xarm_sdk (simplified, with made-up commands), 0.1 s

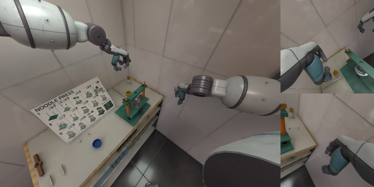R 478 -405 1030, 0 1 -100, 91 -42 0, 48, tips 21 23 153, 34 92 154, 10 92 155. L 705 -57 1193, 0 2 -100, -52 86 2, 11, tips 24 -36 133, 26 -81 135, 9 -55 93. Base. Head -15 46. Camera 123 -29 1539, 67 -18 -72, -26 -97 -1
right.set_servo_cartesian([477.7, -404.5, 1030.3, -179.9, -0.3, 65.0])
right.set_gripper_position(345)
right.move_thumb(21.0, 23.4, 152.9)
right.move_index(33.7, 91.9, 154.2)
right.move_middle(9.5, 92.3, 154.6)
left.set_servo_cartesian([704.8, -57.4, 1193.3, 179.1, 0.5, -148.9])
left.set_gripper_position(81)
left.move_thumb(24.3, -36.0, 133.3)
left.move_index(25.8, -80.8, 135.3)
left.move_middle(8.8, -54.6, 92.9)
base.move(0.0, 0.0, 0.0)
head.move(-14.9, 45.8)

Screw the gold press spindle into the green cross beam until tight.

right.set_servo_cartesian([475.9, -398.6, 1033.5, -180.1, 0.0, 65.0])
right.set_gripper_position(349)
right.move_thumb(21.1, 23.2, 152.9)
left.set_servo_cartesian([703.2, -50.0, 1194.6, 179.6, 0.3, -148.9])
left.set_gripper_position(80)
left.move_thumb(24.0, -36.3, 133.6)
left.move_index(25.5, -80.9, 135.4)
left.move_middle(8.8, -54.5, 92.4)
base.move(-13.3, 24.1, 4.5)
